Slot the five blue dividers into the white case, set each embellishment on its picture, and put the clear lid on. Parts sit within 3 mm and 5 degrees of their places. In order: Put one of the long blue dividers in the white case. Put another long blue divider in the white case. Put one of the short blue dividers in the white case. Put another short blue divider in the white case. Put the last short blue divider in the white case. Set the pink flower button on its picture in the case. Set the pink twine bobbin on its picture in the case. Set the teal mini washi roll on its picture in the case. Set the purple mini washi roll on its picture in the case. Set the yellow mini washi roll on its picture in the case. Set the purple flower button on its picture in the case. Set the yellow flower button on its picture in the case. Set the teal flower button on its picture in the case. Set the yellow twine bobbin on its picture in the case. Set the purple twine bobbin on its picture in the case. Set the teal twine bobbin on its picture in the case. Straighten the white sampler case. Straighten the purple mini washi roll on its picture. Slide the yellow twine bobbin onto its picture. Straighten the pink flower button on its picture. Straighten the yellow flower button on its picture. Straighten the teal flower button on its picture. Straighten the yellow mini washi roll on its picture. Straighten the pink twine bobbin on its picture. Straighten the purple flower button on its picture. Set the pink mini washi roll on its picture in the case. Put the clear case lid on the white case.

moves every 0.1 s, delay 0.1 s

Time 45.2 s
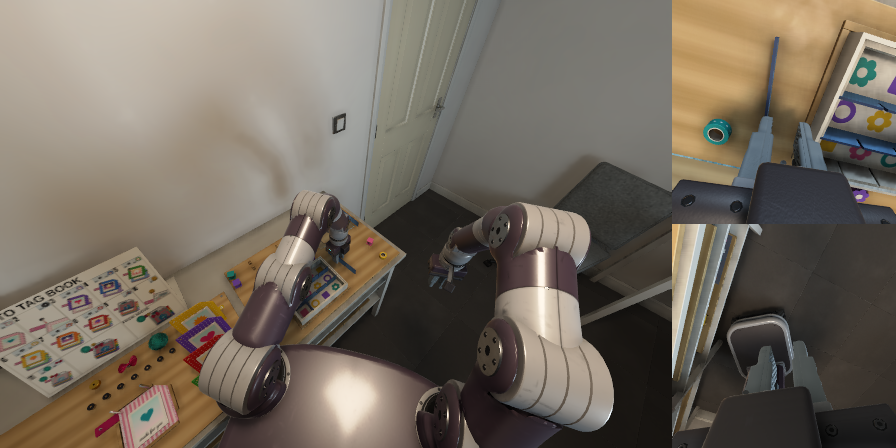C548 R580676339500600500598500479020e567564298 L501705384500600500432500427024e485596341

Le502507501
L500499501500499500500e500504501
Le500502500
Le499502501
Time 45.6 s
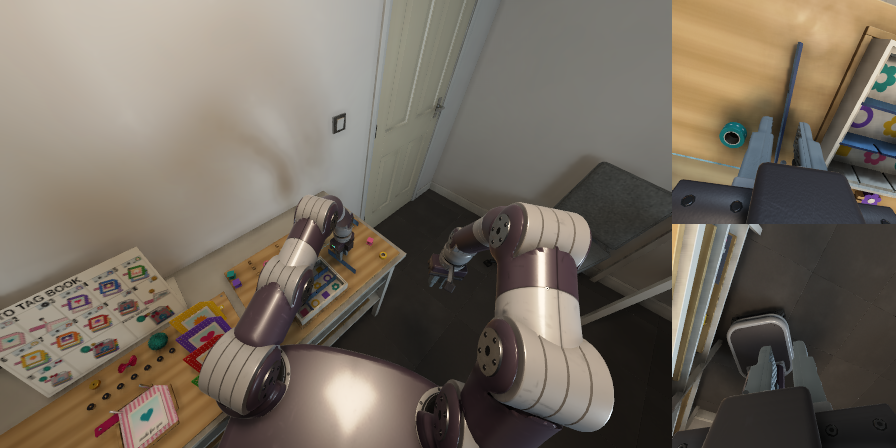C548 R580676339500600500598500479020e567563298 L503705386500600500433500426024e486597341

hold
hold
L499508497
L499517496
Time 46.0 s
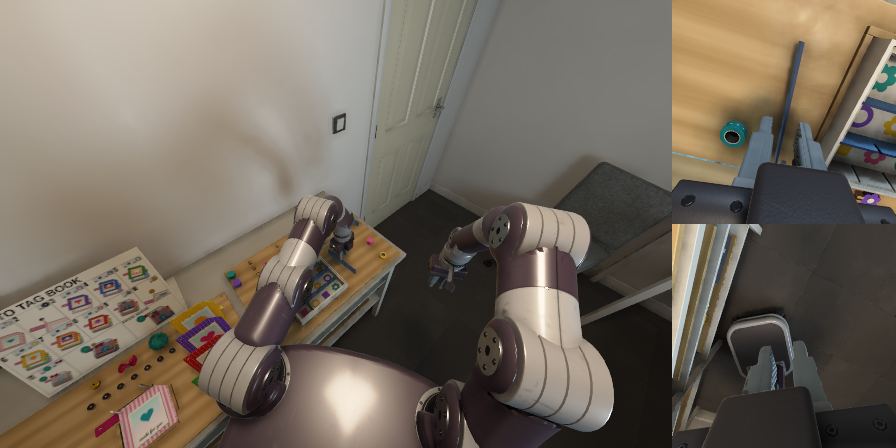C548 R580676339500600500598500479020e567563298 L503706386500600500433500426024e486597341

L499521497
L500519499
L500513499
L500505499
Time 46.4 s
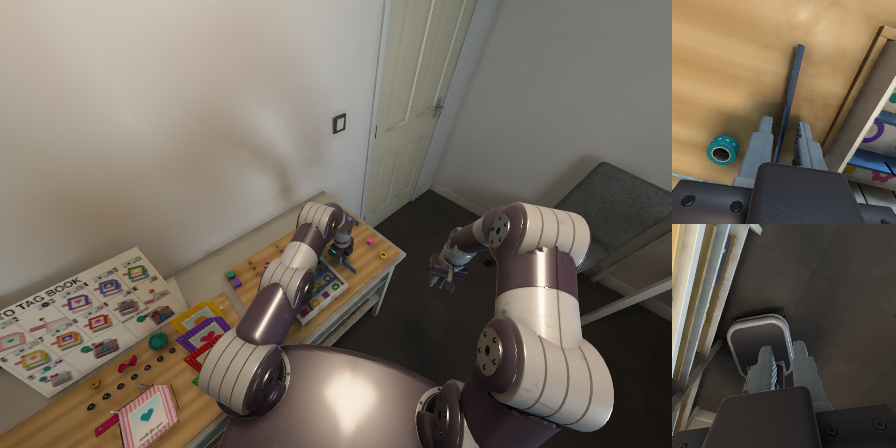C548 R580676339500600500598500479020e567563298 L503715386500600500433500426024e486605342

hold
hold
hold
L499499499500500500476
hold
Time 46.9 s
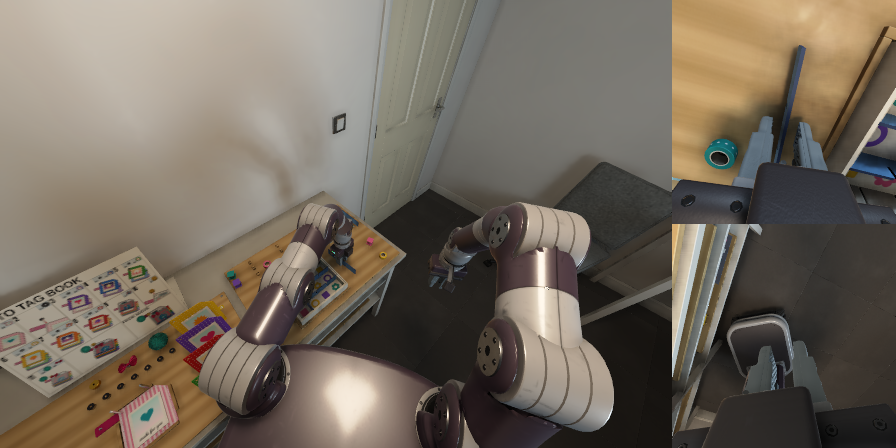C548 R580676339500600500598500479020e567563298 L503715386500600500433500426023e486605342

hold
hold
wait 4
L499499500
hold
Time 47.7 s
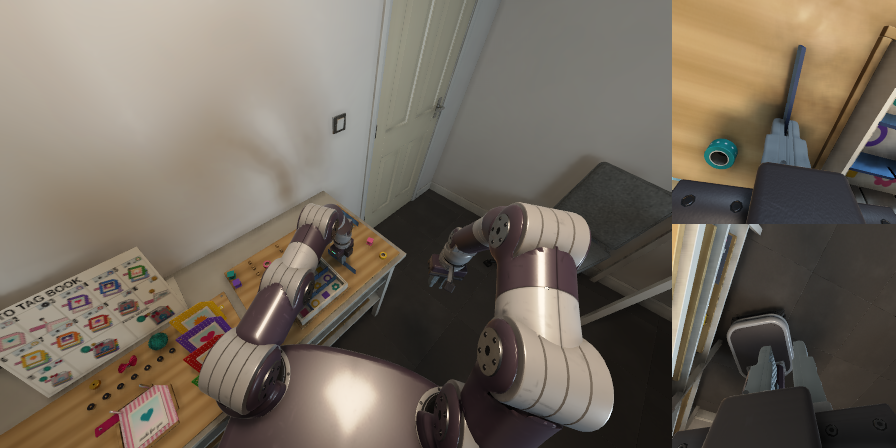C548 R580676339500600500598500479020e567563298 L503715386500600500433500426002e486605342

hold
hold
L499493499
L499486499
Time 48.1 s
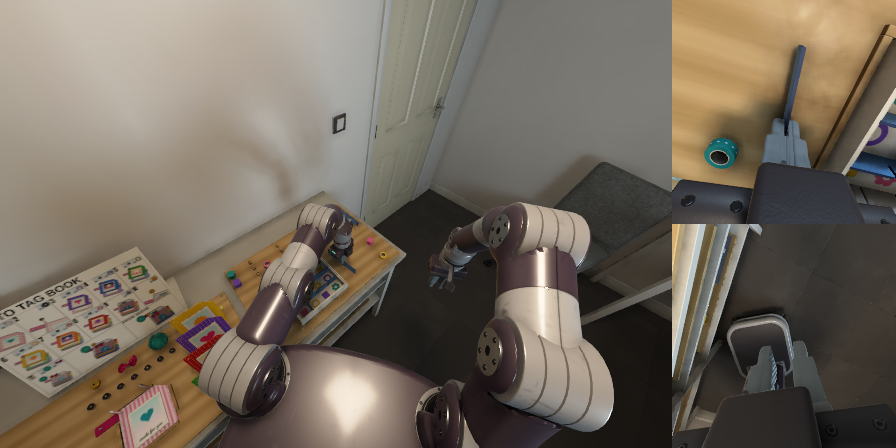C548 R580676339500600500598500479020e567563298 L502714386500600500433500426002e486604342

L500474499
L498466496500501500500
L489467486500502500500
L479476476500503500500
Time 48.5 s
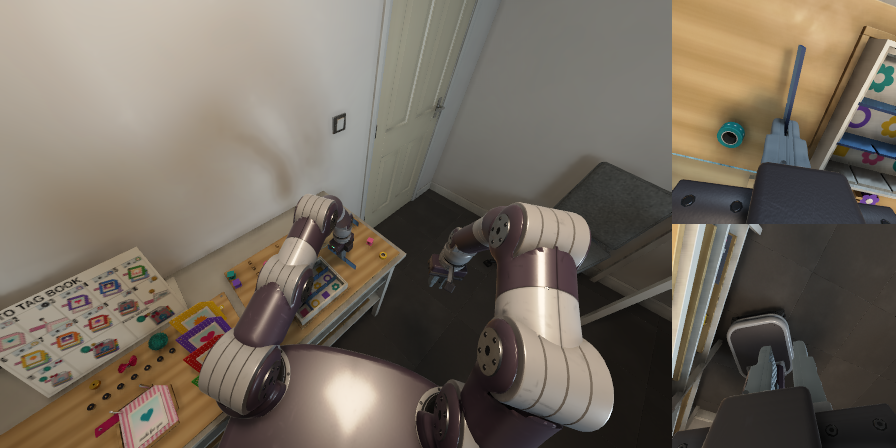C548 R580676339500600500598500479020e567563298 L501702384500600501432501427002e485592340

L470489467500504500500
L466500462499505501500
L468506463499505501500
L471506468
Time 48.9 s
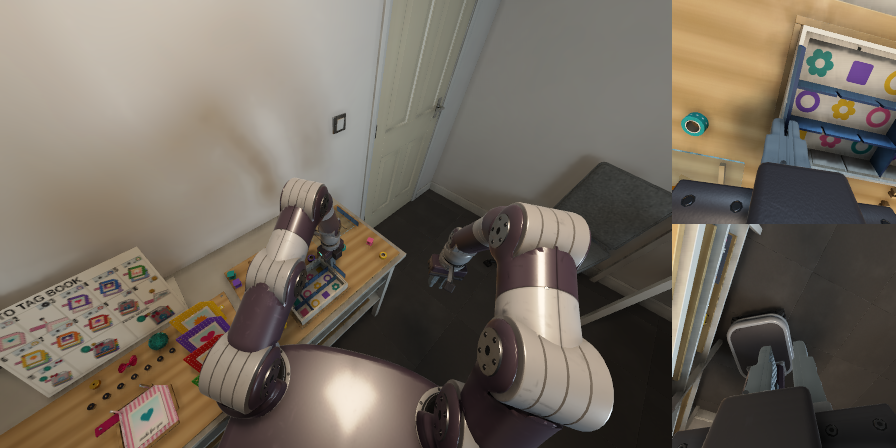C548 R580676339500600500598500479020e567563299 L490700372500600501428500431002e481583339

L479503477500502500500
L487501485
L494501492
L498500497
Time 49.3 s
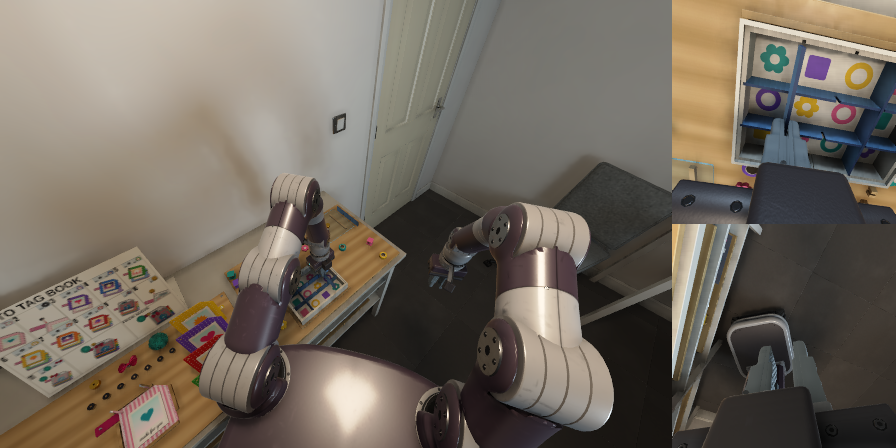C548 R580676339500600500598500479020e567563299 L483702363500600501426501433002e476579338

hold
hold
L500504497
L500509496499501500500
L500510497
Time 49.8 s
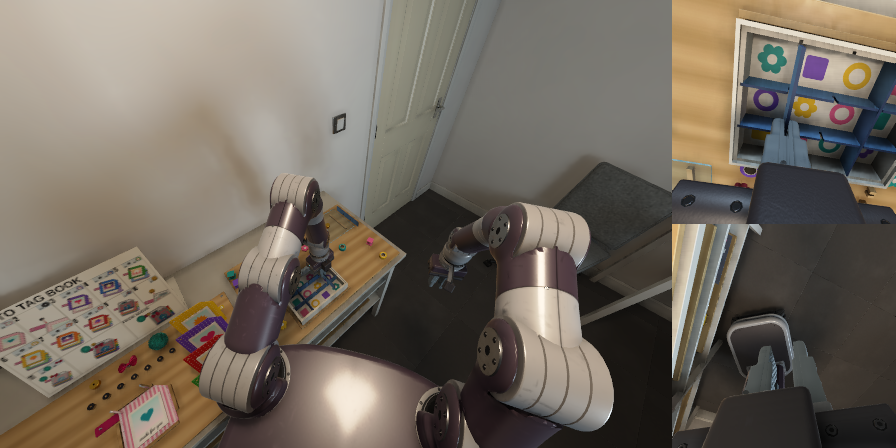C548 R580676339500600500598500479020e567564299 L483703363500600500426500433002e476580338

L500506499500500500500
L501502500
L502501501
L503501502
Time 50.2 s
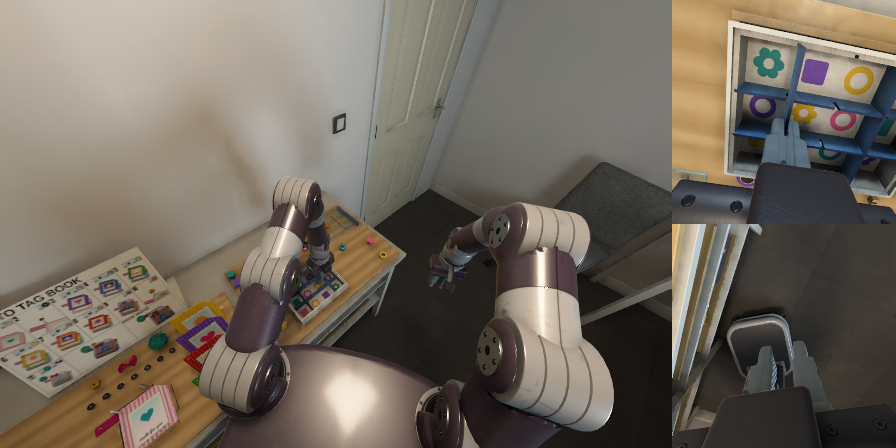C548 R580676339500600500598500479020e567564299 L483706362500600500426500433002e477583340

L503500502
hold
L502500501
L501500500
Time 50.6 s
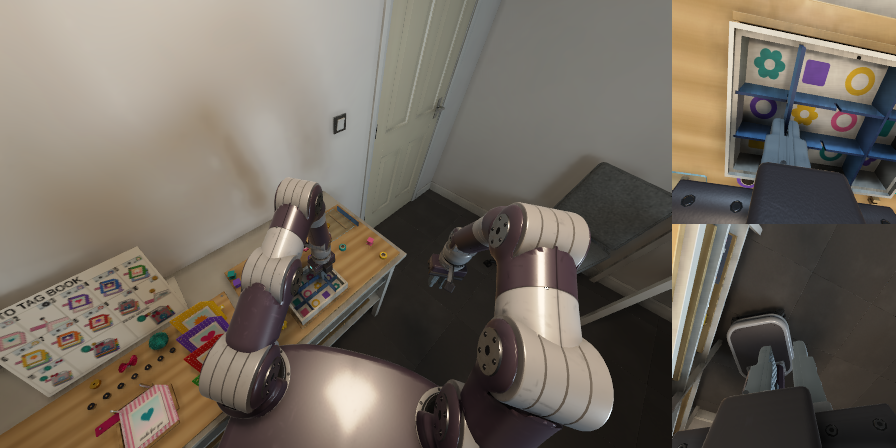C548 R580676339500600500598500479020e567564299 L484706363499600499426499433002e478583340

L500501499
L499501499
L498501500
L499501500
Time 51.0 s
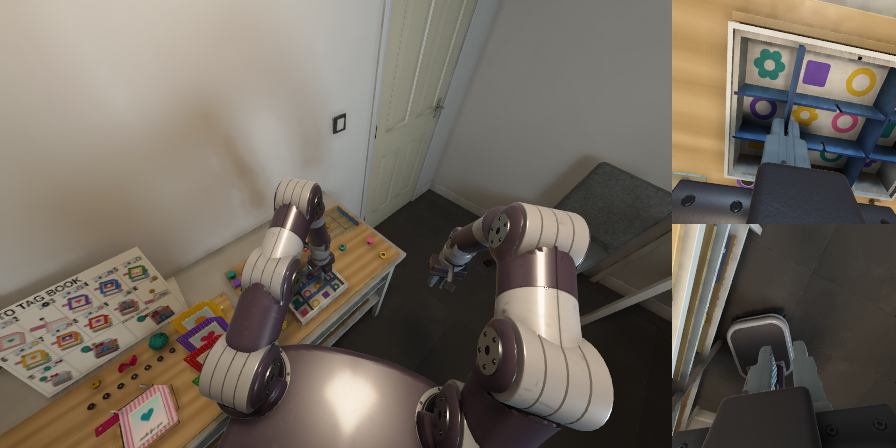C548 R580676339500600500598500479020e567564299 L483707362500600500425500433002e477583340

L500501499
hold
L500500499
hold
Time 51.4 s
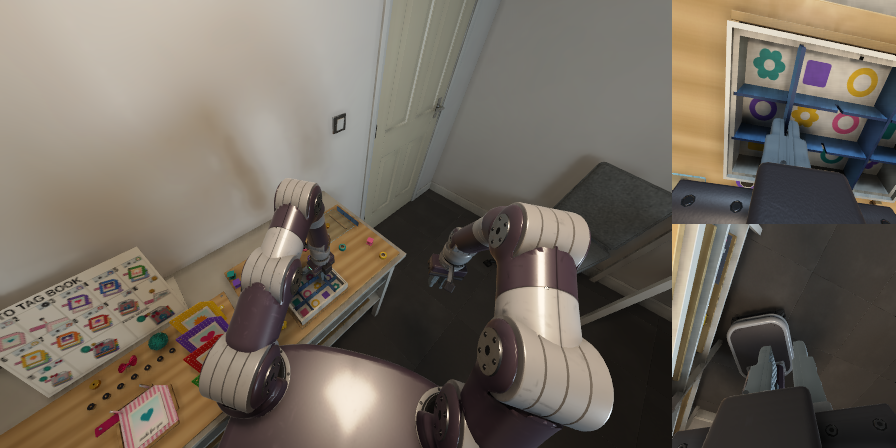C548 R580676339500600500598500479020e567564299 L483707362500600500425500433002e477584340

hold
L499504499
L499508499
L500512499
L500512499
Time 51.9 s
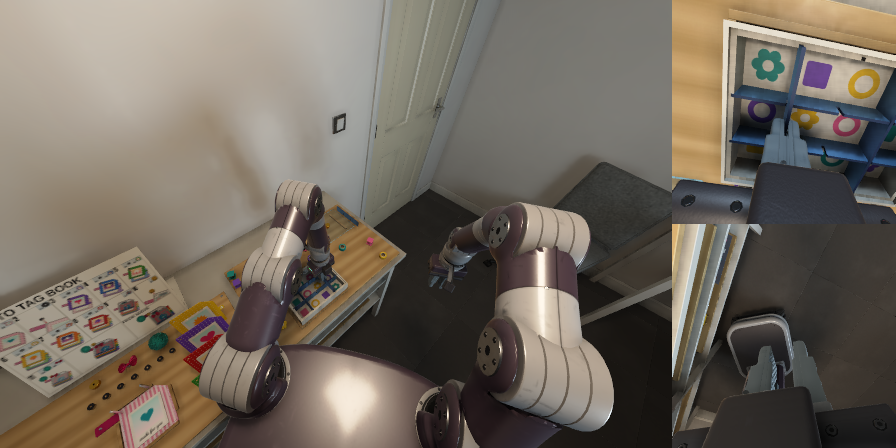C548 R580676339500600500598500479020e567563299 L483709362500600500426500433002e477585341

L499510499
L499506500
L500503499
hold
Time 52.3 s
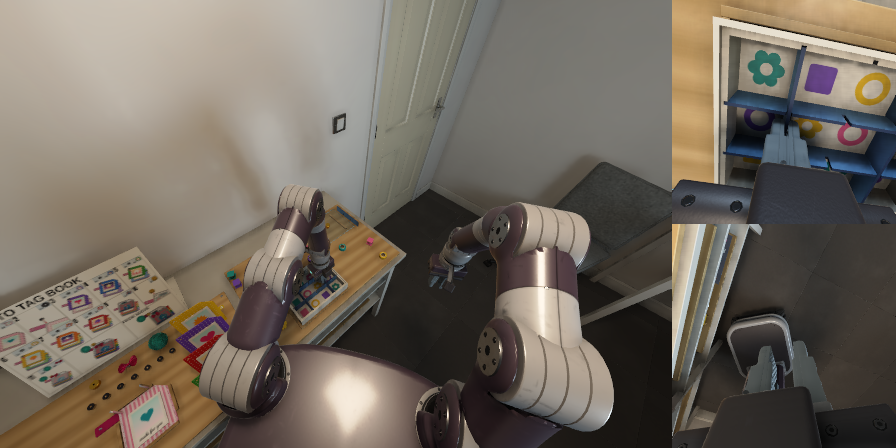C548 R580676339500600500598500479020e567563299 L483714362500600500426500433002e477590342

hold
hold
L499501499500500500512
hold
hold
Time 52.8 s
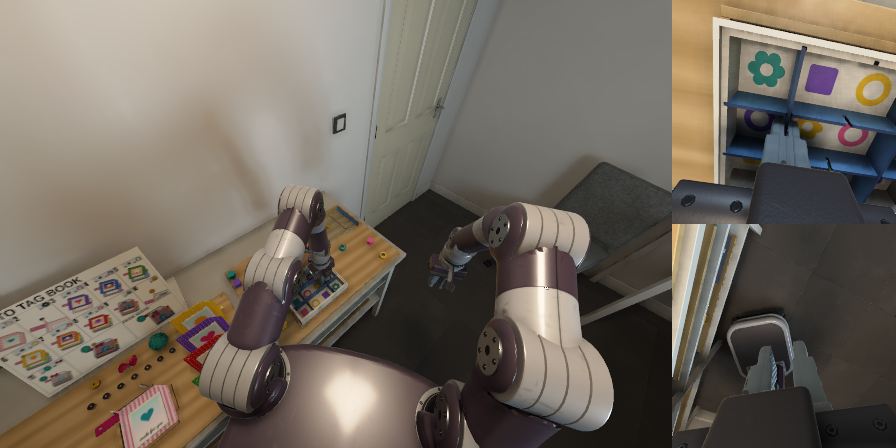C548 R580676339500600500598500479020e567564299 L483714362500600499426500433013e477590342

L500499500
L500492499
L500482499
L500471499501500500506
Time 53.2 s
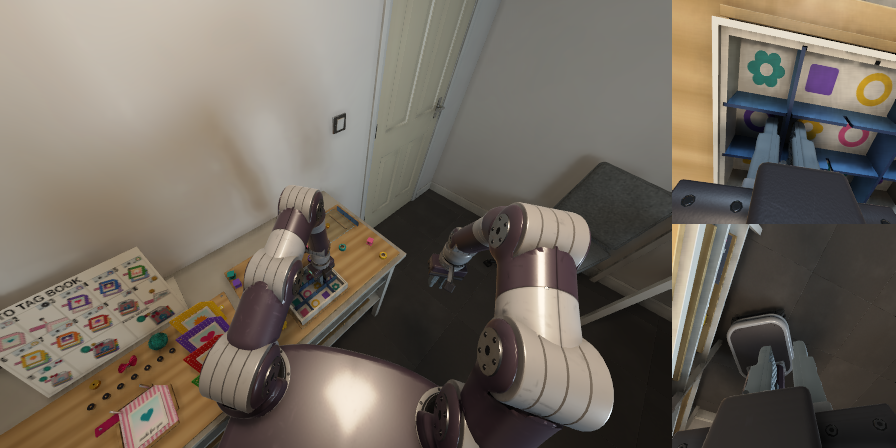C548 R580676339500600500598500479020e567563298 L483712362500600500426500433014e477587341

L500462499
L500455499
L499451499499500500500
L499453499
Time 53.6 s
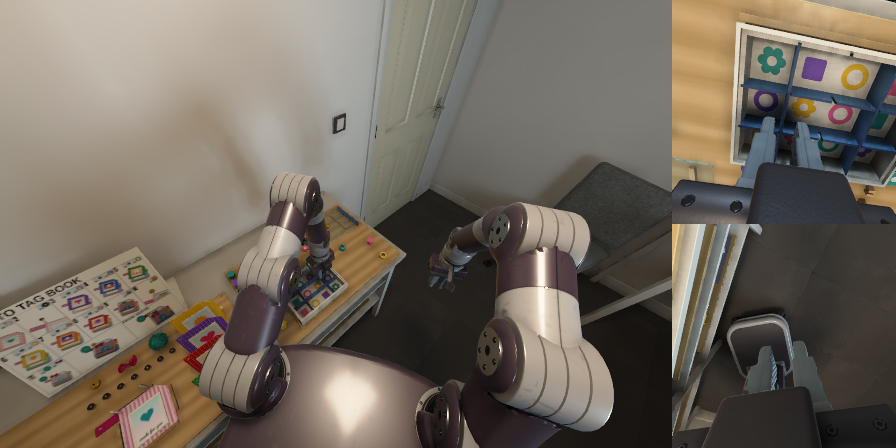C548 R580676339500600500598500479020e567564299 L483696362500600501426501433020e475572334

L500458499
L500467498
L500478499
L499487499
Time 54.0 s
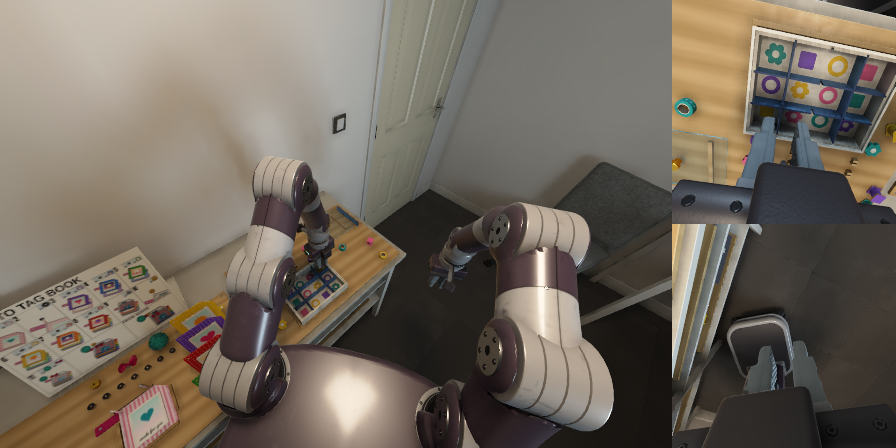C548 R580676339500600500598500479020e567564299 L483680362500600500426500433020e474562328

hold
hold
L500500499
hold
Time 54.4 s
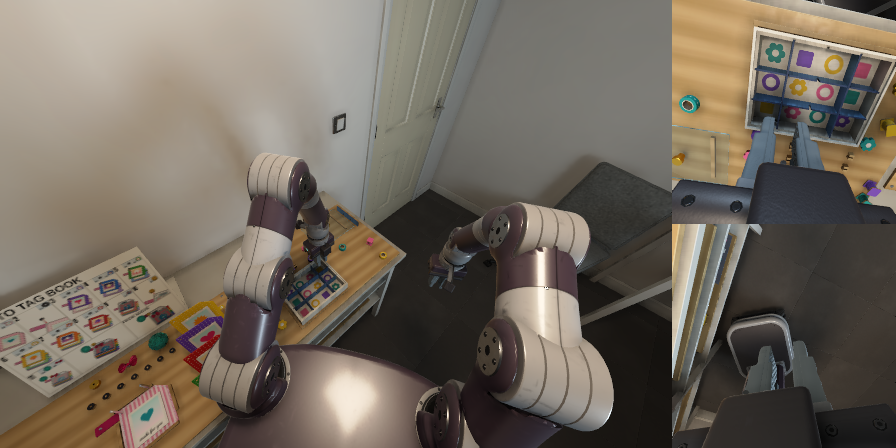C548 R580676339500600500598500479020e567564299 L483678362500600500426500433020e473561327

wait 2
B502499505
B504498514
B508496525
B511494535
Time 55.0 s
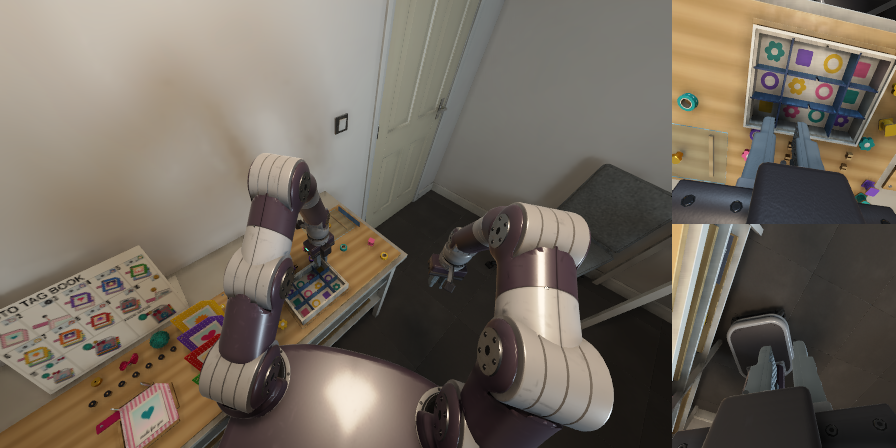C548 R580676339500600500598500479020e567564299 L483678363500600500426500433020e474561328

B514492545
B517491554
B520490561
B522489568
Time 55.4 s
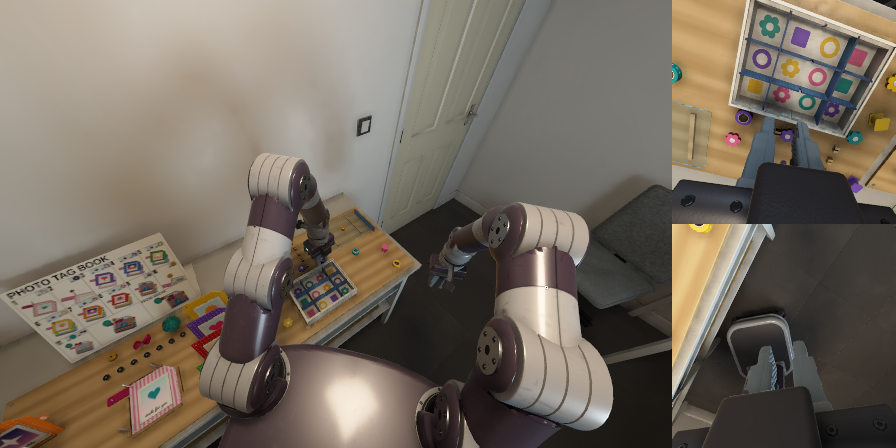C548 R580676339500600500598500479020e567564299 L483678363500600500426500433020e473561327

B523489573
B524488577
B526487582
B526487582
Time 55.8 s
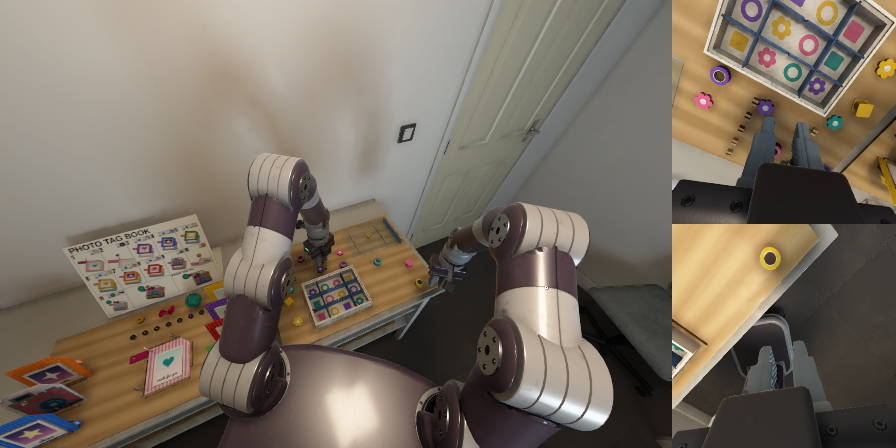C548 R580676339500600500598500479020e566564302 L483678362500600500426500433020e472561327

B527488583
B527488582
B526488580
B524488576
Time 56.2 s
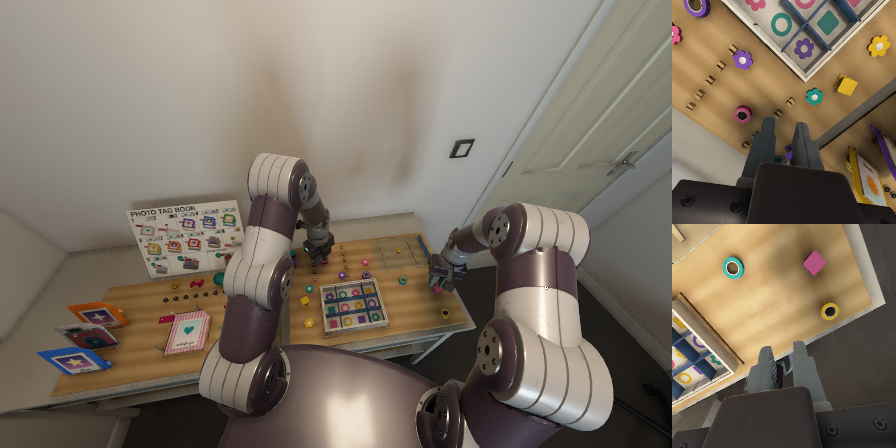C548 R580676339500600500598500479020e566564302 L483678362500600500426500433020e472561327

B523489572
B520490564
B518491558
B515492549
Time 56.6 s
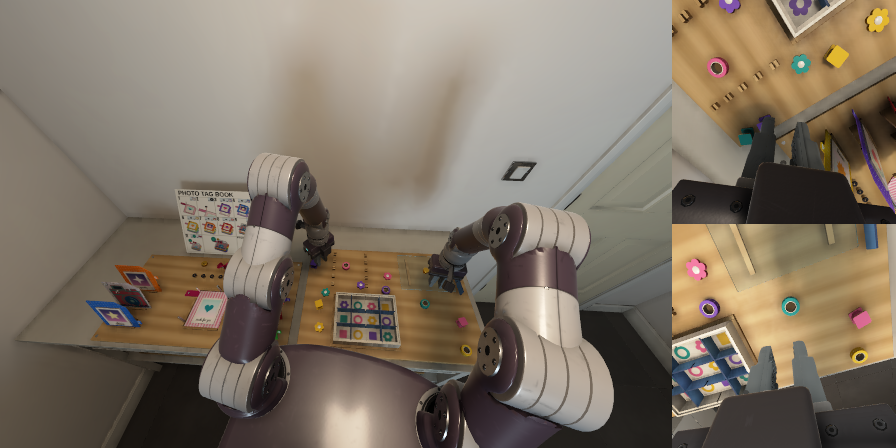C548 R580676339500600500598500479020e566563300 L483678362500600500426500433020e472561327

B512493539
B509495530
B506497520
B503498510
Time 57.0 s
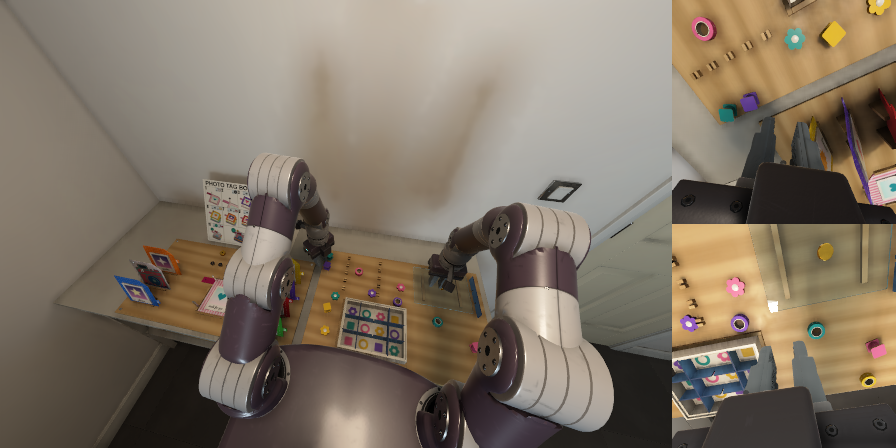C548 R580676339500600500598500479020e567563298 L483678362500600500426500433020e473561326

hold
hold
hold
hold
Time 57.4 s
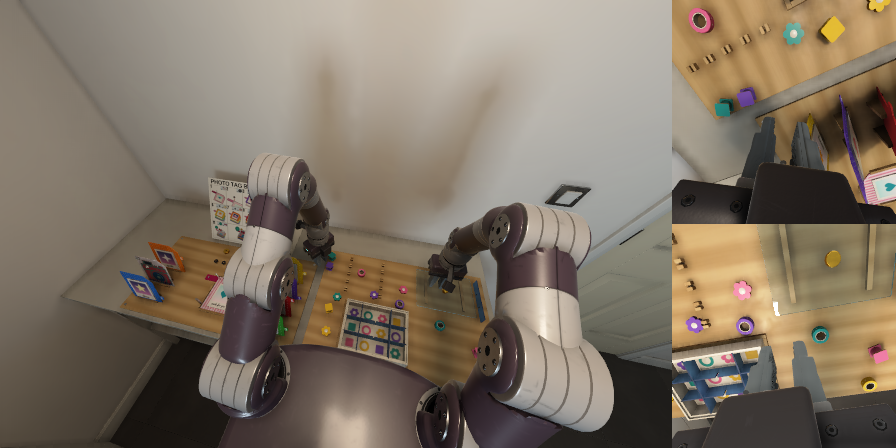C548 R580676339500600500598500479020e567563299 L483678362500600500426500433020e473561327

hold
R506502500500500500504 L498500497500498500500
R514506499 L495500493500495500500
R526513500 L491501487500491500500
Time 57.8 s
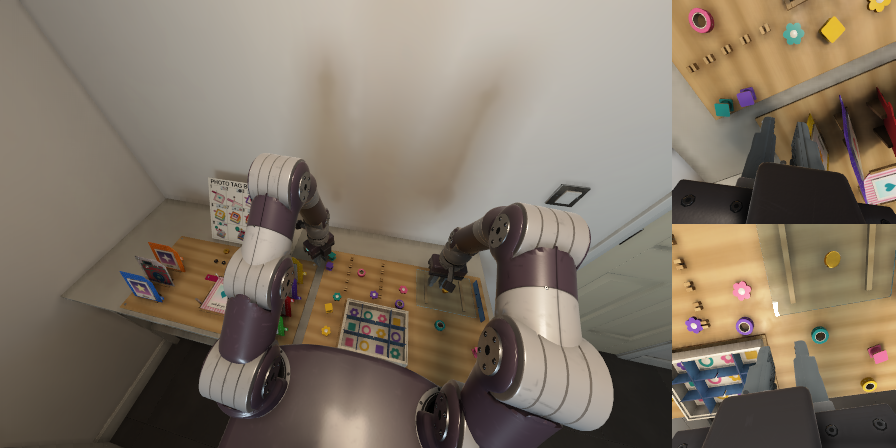C548 R581677339500600500598500479024e567564299 L483678362500600500426500433020e473561327

R537519501500500499500 L487502481500487500500
R546524501 L484502477500483500500
R550526501 L482500476500481500500
R552527502 L481499475500481500500
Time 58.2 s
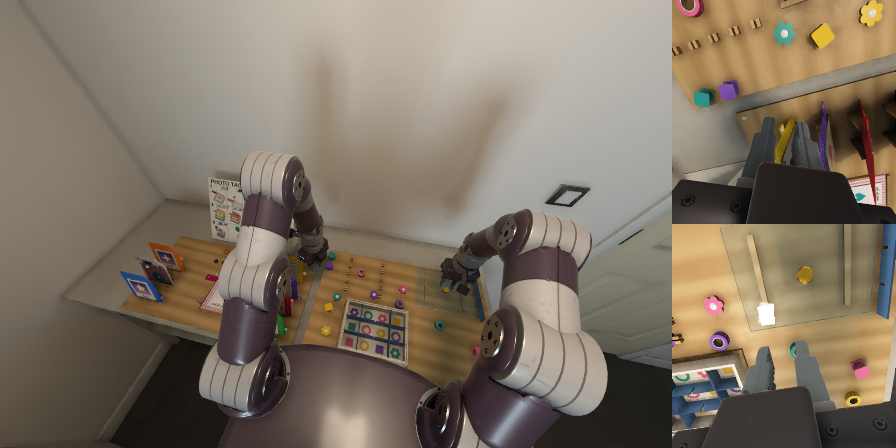C548 R598686340500600499598500479024e580575303 L477679354500600500442500418020e470558325

R552526502 L481498475500481500500
R552526501 L481498474500481500500
R551526501501501499500 L481497475500481500500
R549525502 L481497474499481500500
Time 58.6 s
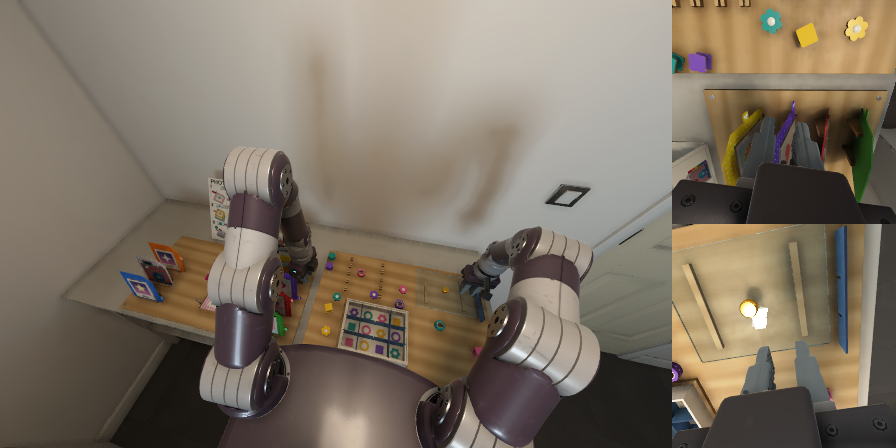C548 R619697341499600499598501479024e594590304 L469679344500600501467501406020e465554322

R544522502 L481497475499481500500
R532516501 L481497475499481500500
R520509500 L481496475500482500500
R509503500 L482497477500483500500
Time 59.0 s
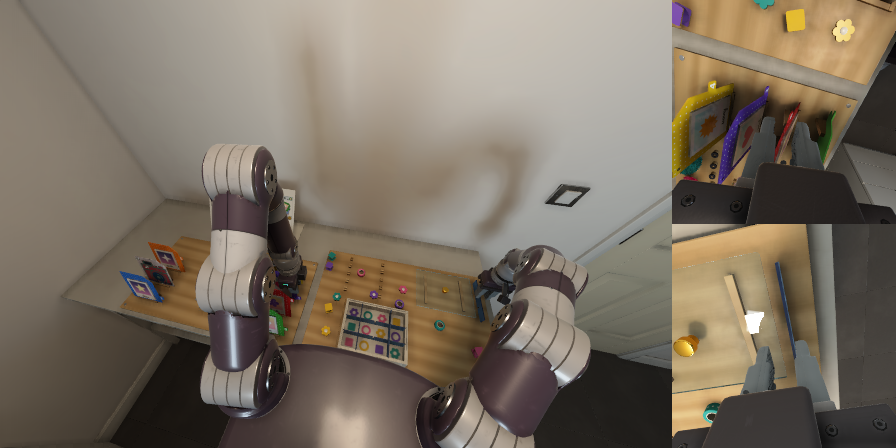C548 R635706342499600500598501478024e601602304 L461677333500600500495500400020e459551318

L483498479499485500500
L488499484499489500500
L492500489500493500500
L496500495500497500500
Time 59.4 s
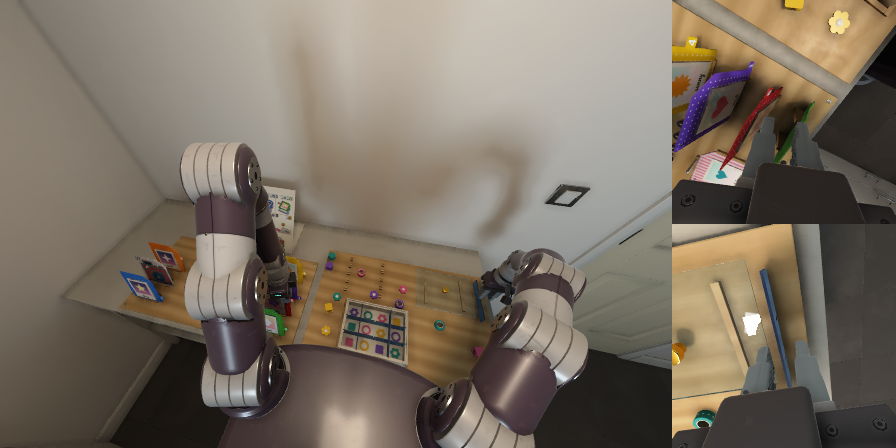C548 R637706342500600500598500478024e602603304 L457676327500600500513500401020e457550316

Le499502489
Le500503490
Le501503490
Le501503486
Le500502489
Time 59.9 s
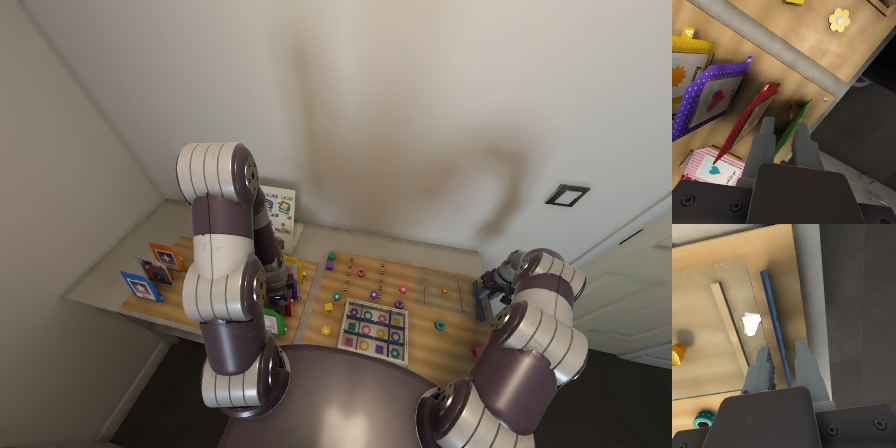C548 R637706342500600500598500478024e602603304 L456676326500600500516500401020e456550316

L499500498
L499501498
Le500503490
Le500502489
Le500502489
Le500502489
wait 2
R497506499
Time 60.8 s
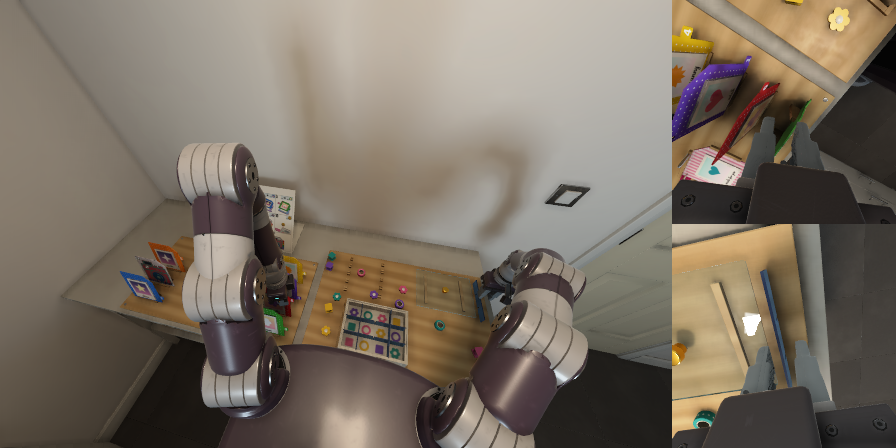C548 R637706342500600500598500478024e602603304 L456677325500600500516500401020e456550316

R495514499500499500500
R495518499
R497516499
R499511499
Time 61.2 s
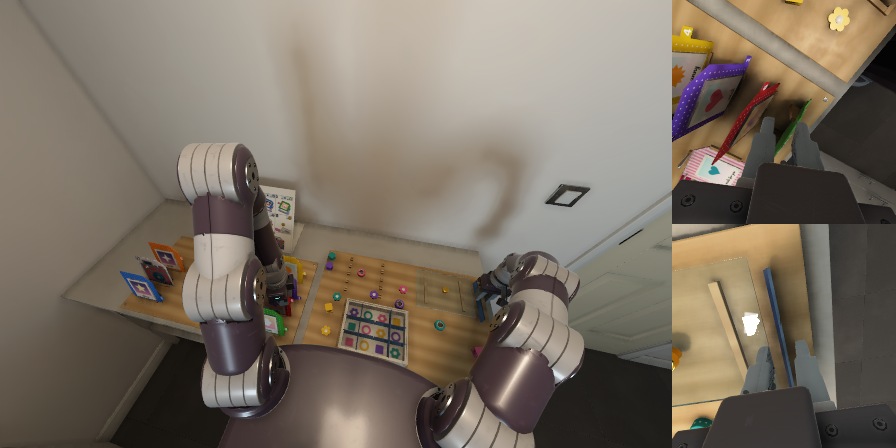C548 R636712342500600500598500479024e602608305 L456677325500600500516500401020e456550316

R500504499
hold
R499499499
R499499499500500500476
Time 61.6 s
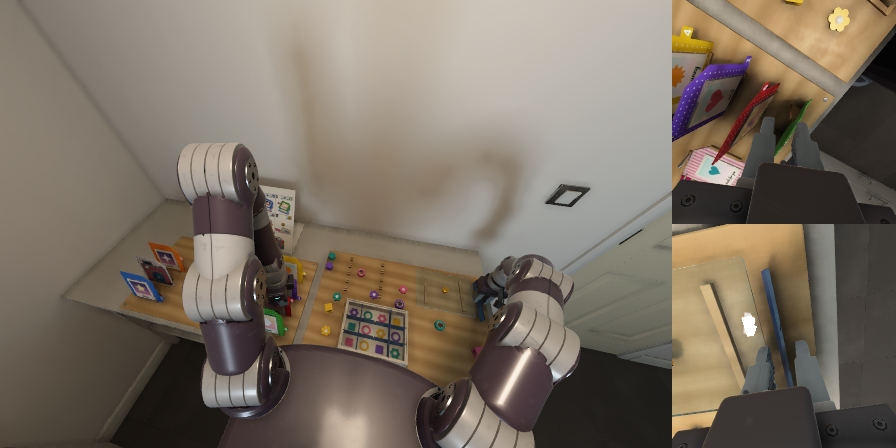C548 R636715342500600500598500479024e602610305 L456677325500600500516500401020e456550316

hold
hold
hold
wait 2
R499492499
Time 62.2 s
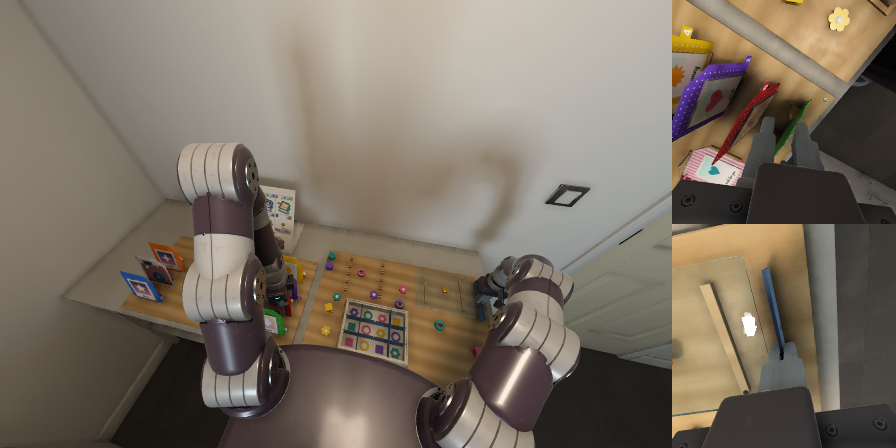C548 R636715342500600500598500479002e602610305 L456677325500600500516500401020e456550316

R499483499
R498470499
R494461498
R478466494
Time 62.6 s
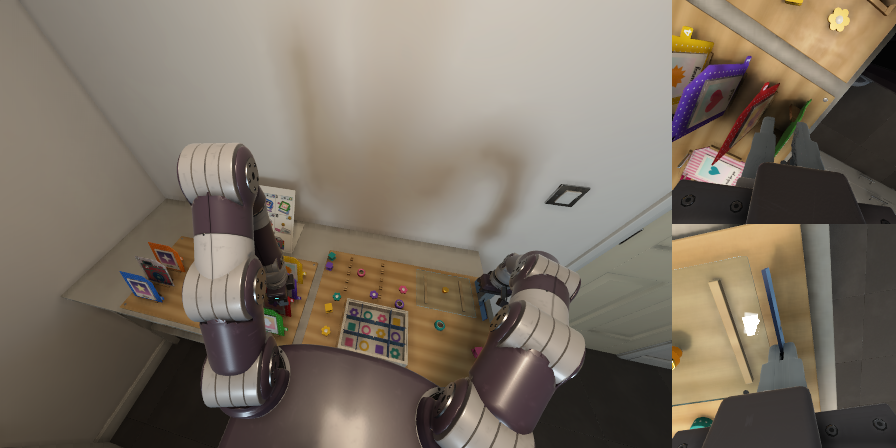C548 R635706342500600500598500479002e600600304 L456677325500600500516500401020e456550316

R460479489
R447491486
R443498485
R443501484
